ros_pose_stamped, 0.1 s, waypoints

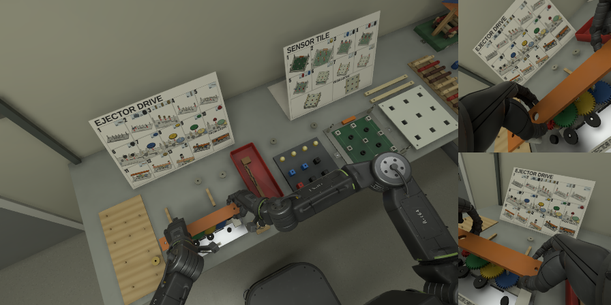R 502 130 99, 0 50 -86, 100 1 1, 21, tips 13 16 104, 12 61 105, 5 38 53, -8 35 47, -18 35 42. L 501 293 98, 0 1 -100, -100 -1 0, 33, tips 13 -16 104, 19 -62 105, 5 -62 105, -8 -35 48, -18 -35 43. Base. Camera 345 216 940, 37 -18 -91, -44 -90 0
right_pose: {position: {x: 0.5020, y: 0.1300, z: 0.0986}, orientation: {x: -0.680, y: -0.685, z: -0.186, w: 0.183}}
right_gripper: {position: 0.0209}
right_thumb: {thumb_x: 0.0125, thumb_y: 0.0162, thumb_z: 0.1044}
right_index: {index_x: 0.0120, index_y: 0.0615, index_z: 0.1053}
right_middle: {middle_x: 0.0052, middle_y: 0.0380, middle_z: 0.0525}
right_ring: {ring_x: -0.0080, ring_y: 0.0352, ring_z: 0.0475}
right_little: {little_x: -0.0184, little_y: 0.0354, little_z: 0.0424}
left_pose: {position: {x: 0.5006, y: 0.2933, z: 0.0982}, orientation: {x: -0.711, y: 0.704, z: 0.001, w: 0.005}}
left_gripper: {position: 0.0332}
left_thumb: {thumb_x: 0.0125, thumb_y: -0.0162, thumb_z: 0.1042}
left_index: {index_x: 0.0194, index_y: -0.0620, index_z: 0.1054}
left_middle: {middle_x: 0.0054, middle_y: -0.0621, middle_z: 0.1052}
left_ring: {ring_x: -0.0084, ring_y: -0.0347, ring_z: 0.0475}
left_little: {little_x: -0.0180, little_y: -0.0346, little_z: 0.0430}
base: {forward: 0.0000, left: 0.0000, turn_left: 0.000}

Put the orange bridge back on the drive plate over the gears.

right_pose: {position: {x: 0.5011, y: 0.1301, z: 0.0912}, orientation: {x: -0.684, y: -0.683, z: -0.180, w: 0.183}}
right_gripper: {position: 0.0066}
right_thumb: {thumb_x: 0.0139, thumb_y: 0.0318, thumb_z: 0.1014}
right_index: {index_x: 0.0148, index_y: 0.0461, index_z: 0.1022}
right_middle: {middle_x: 0.0052, middle_y: 0.0376, middle_z: 0.0532}
right_ring: {ring_x: -0.0090, ring_y: 0.0361, ring_z: 0.0465}
right_little: {little_x: -0.0179, little_y: 0.0345, little_z: 0.0432}
left_pose: {position: {x: 0.4999, y: 0.2938, z: 0.0907}, orientation: {x: -0.711, y: 0.704, z: 0.003, w: 0.002}}
left_gripper: {position: 0.0187}
left_thumb: {thumb_x: 0.0138, thumb_y: -0.0307, thumb_z: 0.1012}
left_index: {index_x: 0.0187, index_y: -0.0541, index_z: 0.1041}
left_middle: {middle_x: 0.0047, middle_y: -0.0542, middle_z: 0.1031}
left_ring: {ring_x: -0.0084, ring_y: -0.0348, ring_z: 0.0473}
left_little: {little_x: -0.0177, little_y: -0.0347, little_z: 0.0432}
